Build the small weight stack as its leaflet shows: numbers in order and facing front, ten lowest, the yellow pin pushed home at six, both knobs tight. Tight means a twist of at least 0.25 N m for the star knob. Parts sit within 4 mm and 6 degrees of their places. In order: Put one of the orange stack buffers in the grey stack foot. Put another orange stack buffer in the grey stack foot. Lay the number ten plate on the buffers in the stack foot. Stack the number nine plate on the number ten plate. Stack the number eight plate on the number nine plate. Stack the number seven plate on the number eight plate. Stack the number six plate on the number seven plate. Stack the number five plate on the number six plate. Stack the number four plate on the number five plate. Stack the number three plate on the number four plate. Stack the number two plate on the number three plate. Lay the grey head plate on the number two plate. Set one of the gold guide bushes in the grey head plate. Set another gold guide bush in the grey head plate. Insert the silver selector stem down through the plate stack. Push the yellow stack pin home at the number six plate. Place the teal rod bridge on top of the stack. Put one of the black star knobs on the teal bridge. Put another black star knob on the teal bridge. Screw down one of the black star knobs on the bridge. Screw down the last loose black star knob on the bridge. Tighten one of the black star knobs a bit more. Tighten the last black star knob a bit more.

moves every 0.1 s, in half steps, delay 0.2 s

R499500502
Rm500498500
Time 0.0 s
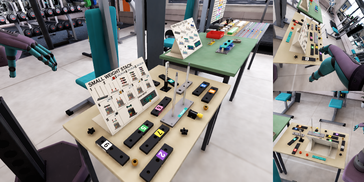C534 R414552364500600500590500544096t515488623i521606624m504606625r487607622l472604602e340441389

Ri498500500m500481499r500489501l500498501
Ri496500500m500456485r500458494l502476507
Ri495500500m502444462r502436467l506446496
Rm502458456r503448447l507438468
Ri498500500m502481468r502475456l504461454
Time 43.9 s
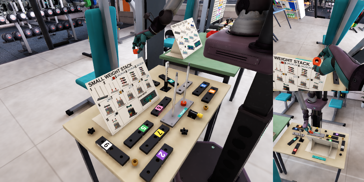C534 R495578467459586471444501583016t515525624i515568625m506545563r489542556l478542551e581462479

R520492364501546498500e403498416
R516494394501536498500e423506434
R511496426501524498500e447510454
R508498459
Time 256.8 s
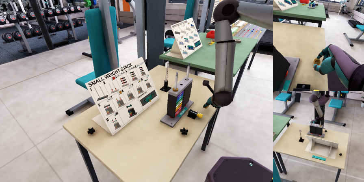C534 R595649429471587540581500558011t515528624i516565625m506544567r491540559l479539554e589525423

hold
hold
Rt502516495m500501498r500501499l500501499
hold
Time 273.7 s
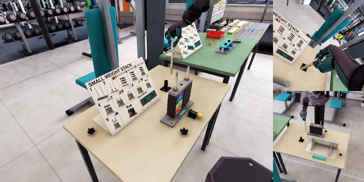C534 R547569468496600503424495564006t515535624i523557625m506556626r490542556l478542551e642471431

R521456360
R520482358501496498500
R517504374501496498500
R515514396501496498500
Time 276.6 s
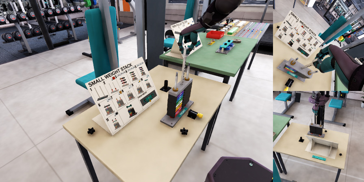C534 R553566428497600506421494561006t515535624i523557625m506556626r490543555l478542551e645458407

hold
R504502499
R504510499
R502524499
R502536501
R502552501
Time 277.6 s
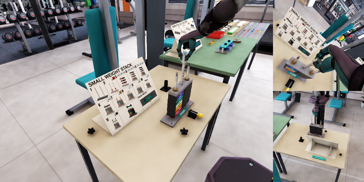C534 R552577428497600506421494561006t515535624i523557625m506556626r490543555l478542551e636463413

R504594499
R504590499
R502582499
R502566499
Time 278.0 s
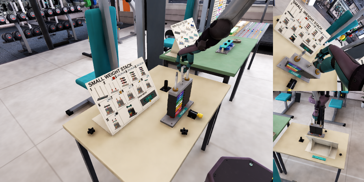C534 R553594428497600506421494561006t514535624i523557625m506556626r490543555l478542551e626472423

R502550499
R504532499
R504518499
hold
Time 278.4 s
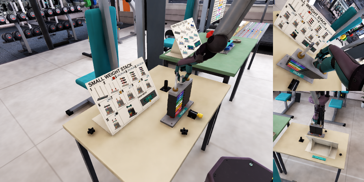C534 R552605428497600506421494561006t514535624i523557625m506556626r490543555l478542551e620480428

hold
Ri499490496m499487493
hold
R502500499
hold
R502500499500502500500
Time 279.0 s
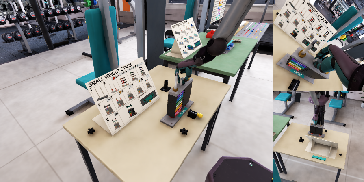C534 R553607428497600506421494561006t514535624i524557625m506556625r490543555l478542551e619481429

R502500499500506500500
R502502499500508500500t501512496i499495498m500493497
Rt501500500i500500501m500499500
Rt500498500i500502500m500502500
Rt500496500i500504500m500504500
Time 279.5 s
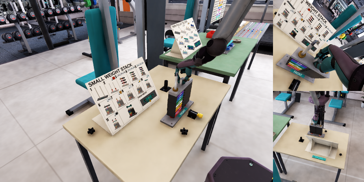C534 R553607428497600506423494564007t514535624i524557625m506557626r490543555l478542551e619481428

Rt500493500i500509499m500509499r500499502l500499501
Rt501493500i500509500m500509499r500499503l501498505
Rt501496500i500505500m500506499r500498507l500499504
Ri500501501m500501500r500500505l501498504
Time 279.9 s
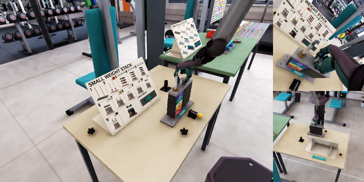C534 R552607427497600506424494564022t514528624i524565625m506565625r490542557l478540552e618482428

Rr500499503l501499504
Rr500500502l501499504
Rr500500502l500501503
Rr500500502l500500502
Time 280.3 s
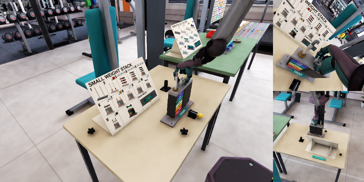C534 R553607428497600506424494564025t515527624i524566626m506566625r490541562l479539558e618482428

Rr500500502l500500501
Rr500500502
R502496501r500500502
R502490501t500501500
R502480501
R504462499
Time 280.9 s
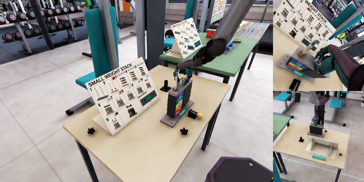C534 R552607428497600506424494564024t515527624i524566626m506566625r490541566l478539559e618481428

R504440499e534458474
R504414499
R502394501
R502384499
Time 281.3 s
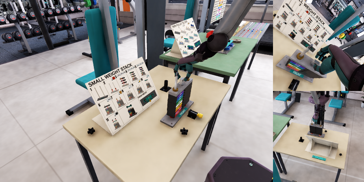C534 R553598428497600506424494564024t515528624i524566626m506566625r490541566l478539559e624475424

R502386499
R502408499
R502434501
R502464501
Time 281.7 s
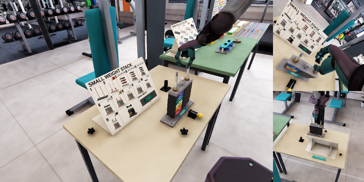C534 R553580428497600506424494564024t515528624i524566626m506566625r490541566l478539559e635463412

hold
hold
hold
hold
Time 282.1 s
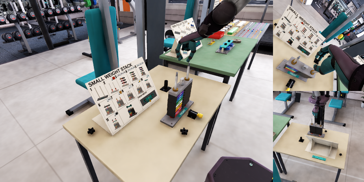C534 R552575428497600506424494564024t515528624i524566626m506566625r490541566l478539559e638461410

Rt500499500i500502500
Rt500490502i499512502m499493496
Rt500477502i496526502m499481478
Rt500467500i493533499m499479462
Rt500470497i493527496m500485460
Ri498515496m501496472
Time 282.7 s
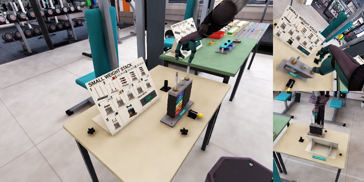C534 R552575428497600506424494564047t515507626i521591628m505548604r490541566l478539559e638461410

Rt500491498i497506498m501499490
Rm501500495
Rm500500497
B500501500
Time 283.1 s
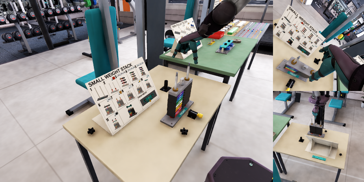C534 R552575428497600506424494564071t515488623i516604624m506543577r490541566l478539559e638461410

B498505500
R502498499 B494514500
B490525500
B486535500
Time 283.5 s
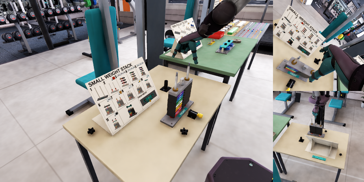C534 R552575426497600506424494564072t515488623i515605624m506543574r490541566l478539559e637461408

B482543500
B479550499
B478556499
B476560500
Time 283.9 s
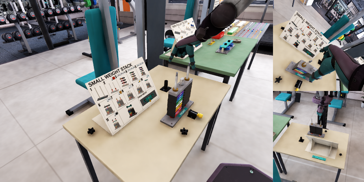C534 R543575409497600506424494564071t515488623i515605624m506543574r490541566l478539559e628461391

B475562500
B474563499
B475562499
B476559500
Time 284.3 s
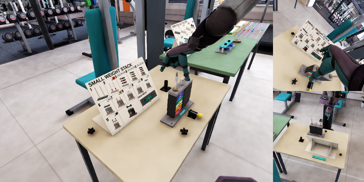C534 R529575384497600506424494564071t515488623i515605624m506543574r490541566l478539559e615461366

B478555500
B480549500
B483541500
B486532500
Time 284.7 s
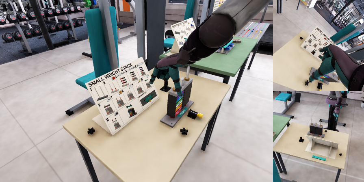C534 R517575361497600506424494565071t515488623i515605624m506543574r490541566l478539559e603461344

B490523500
B495513500
hold
hold
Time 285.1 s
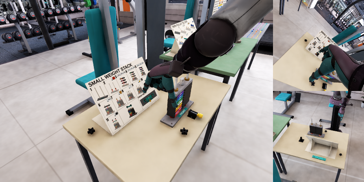C534 R512575351497600506424494565071t515488623i515605624m506543574r490541566l478539559e597461333

hold
hold
hold
hold
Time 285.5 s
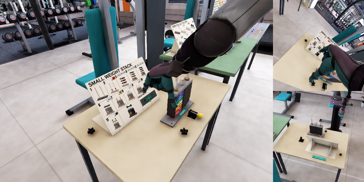C534 R512575352497600506424494565071t515488623i515605624m506543574r490541566l478539559e597461334

hold
hold
R512506508498506501500t500513501i500489501
R525518515495514505500t500514501i500488501
R546538534489526509500t500513501i500488501
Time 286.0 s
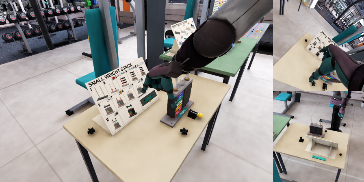C534 R512576352497600506424494565068t515490624i515603625m506543574r490541566l478539559e597461334

R566558552485538515500t500511500i500488500
R588576569482550520500t500513500i500488500
R603590577481558524500i500489500e510542590
R609596583482564528500t500510500i500495500e520560618
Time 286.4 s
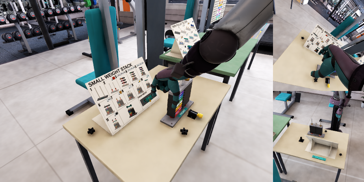C534 R521584359491600500439495579041t515508625i515585626m506543574r490541566l478539559e597463338

R612598582483566531500t500503500i500495500e532580636
R612598582486566534500t500502500
R610600579490566535500t500499500
R610600579494566536500t501509499i501490499m500500498r500500498l500500499
